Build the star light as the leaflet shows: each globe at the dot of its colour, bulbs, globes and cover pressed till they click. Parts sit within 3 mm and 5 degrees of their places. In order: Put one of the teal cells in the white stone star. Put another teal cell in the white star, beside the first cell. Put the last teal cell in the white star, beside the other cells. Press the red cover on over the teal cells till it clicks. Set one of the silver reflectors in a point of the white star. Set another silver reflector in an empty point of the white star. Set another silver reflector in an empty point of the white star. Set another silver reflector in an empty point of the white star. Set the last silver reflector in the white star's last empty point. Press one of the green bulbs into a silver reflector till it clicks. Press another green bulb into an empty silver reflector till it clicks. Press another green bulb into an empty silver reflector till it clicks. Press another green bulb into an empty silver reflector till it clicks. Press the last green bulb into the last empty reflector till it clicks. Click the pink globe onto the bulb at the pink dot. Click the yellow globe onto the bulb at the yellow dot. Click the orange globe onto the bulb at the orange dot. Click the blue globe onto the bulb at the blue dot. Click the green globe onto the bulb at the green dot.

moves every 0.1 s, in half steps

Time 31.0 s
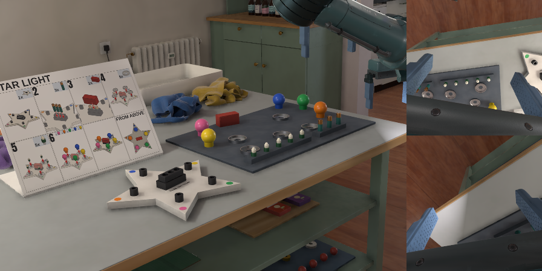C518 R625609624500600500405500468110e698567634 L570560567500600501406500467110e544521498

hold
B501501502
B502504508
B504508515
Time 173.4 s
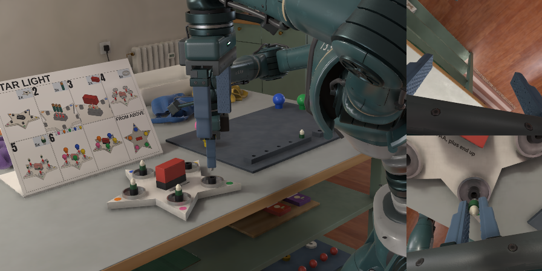C518 R500623560500600501502499600015e543575620 L502560444499600500474500403110e545521384

R500514500
R500508500
R500504500
hold
hold
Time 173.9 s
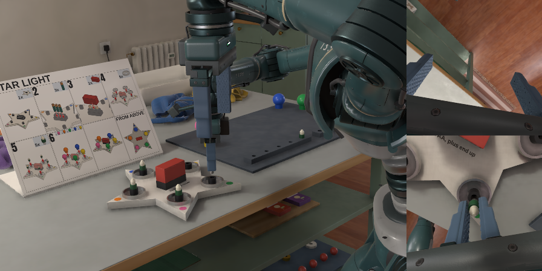C518 R500625560500600501502499600015e544576620 L502560444499600500474500403110e545521384

hold
R500506500499500499500
R500514500497500497500
R500516500
R500512500
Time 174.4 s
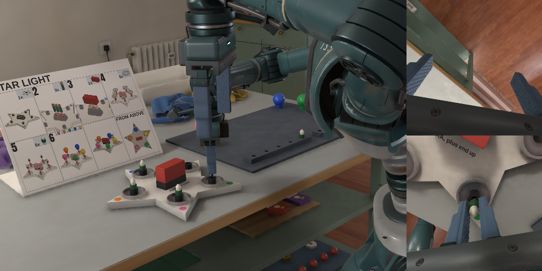C518 R500627560501600500502500600015e544577620 L502560444499600500474500403110e545521384

R500512500
R500512500
R500512500
R500512500
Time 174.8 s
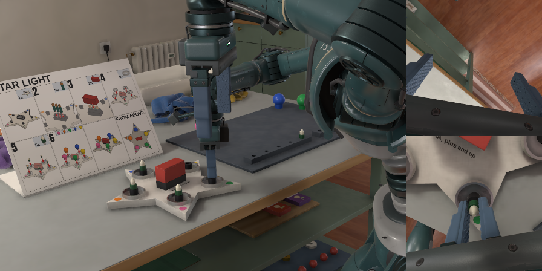C518 R500629560501600500502500600015e545578620 L502560444499600500474500403110e545521384

R500516500
R500518500
R500524500
R501526501
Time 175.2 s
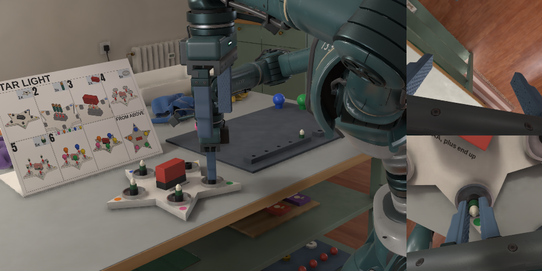C518 R500630560500600500502500600015e545578620 L503560444499600501474500403110e545521384

R501518501
R501510501
R501502501
R501496501
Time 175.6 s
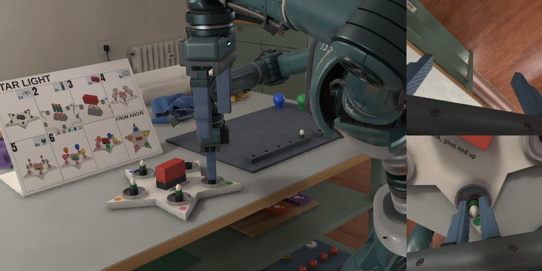C518 R500630560500600500502500600015e545578620 L502560444499600500474500403110e545521384

R501494501
hold
hold
R500494500500500497517
hold
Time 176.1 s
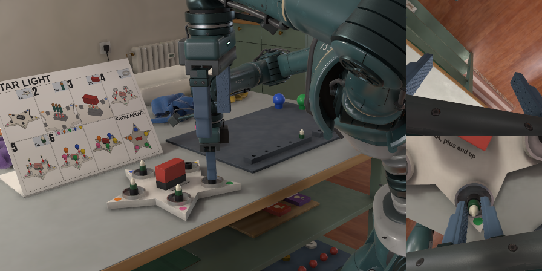C518 R500630560501600500502500600024e545578620 L502560444499600500474500403110e545521384

R500496500500500500500
hold
R500488500
R501468501
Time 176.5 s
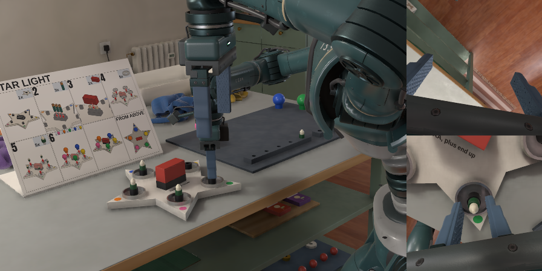C518 R500628560501600500502500600032e545578620 L502560444499600500474500403110e545521384

R508452510
R523446526
R541452545
R559470564
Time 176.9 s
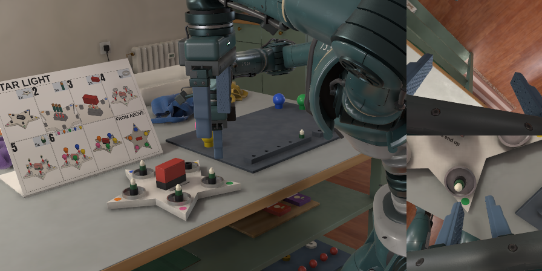C518 R506617567501600500502500600032e549573625 L502560444499600501474500403110e545521384

R568486577
R572498581
R574500580
R574500580
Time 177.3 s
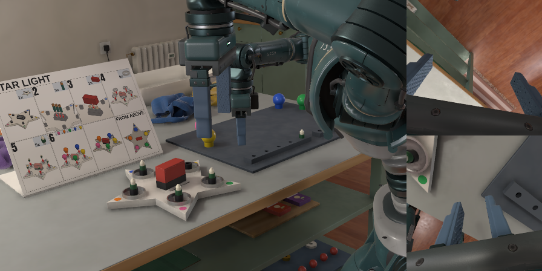C518 R522616584501600500502500600032e571568636 L502560444500600501474500403110e545521384

R572500581500500500500
R572502581
R572502581
R572500581
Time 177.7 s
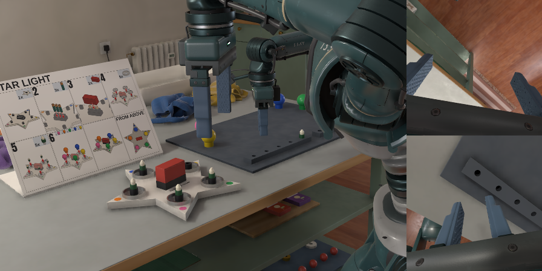C518 R535617599500600500502500600032e598559639 L502560444499600501474500403110e545521384

R572500581
R572500581
R572500581e603452461
R572500581
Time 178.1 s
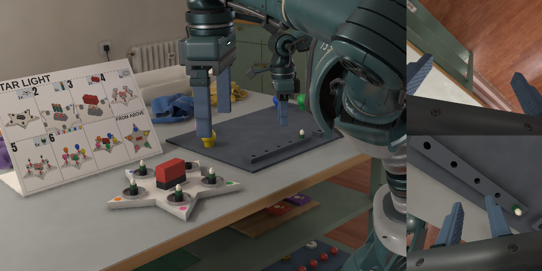C518 R553617618500600499502501600032e622547633 L502560444499600500474500403110e545521384

R569502579501500501500
R568508574
R556514561
R538520542
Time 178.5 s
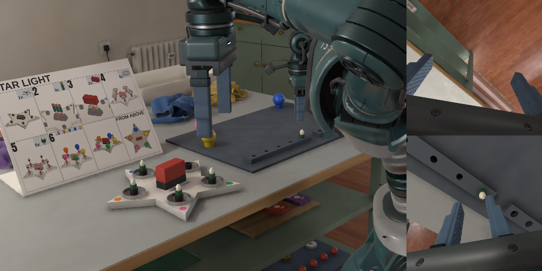C518 R565618632500600500502500600032e636540624 L502560444499600500474500403110e545521384

R521522524
R509516511
R503508503
hold
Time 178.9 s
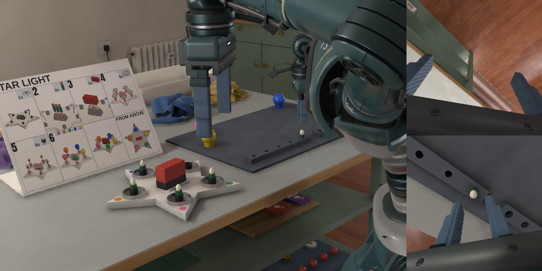C518 R567622635500600500502500600032e636539623 L502560444499600500474500403110e545521384

hold
hold
R499522499
R499542499e486514512
R500552500
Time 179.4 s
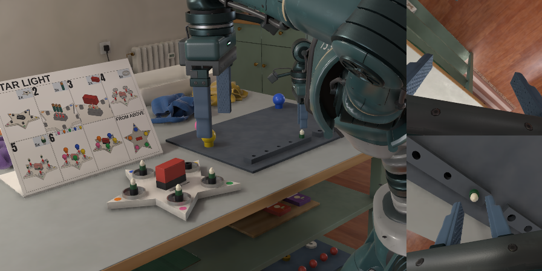C518 R567626635500600500502500600032e635541625 L502560444499600500474500403110e545521384

R499548501
R500534500
R499518499
hold
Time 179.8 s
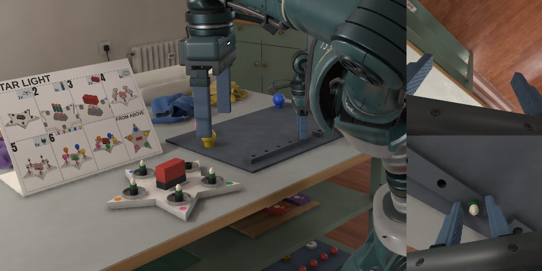C518 R567633635500600500502500600032e632542627 L502560444499600500474500403110e545521384

hold
hold
R500500500500500500468
hold
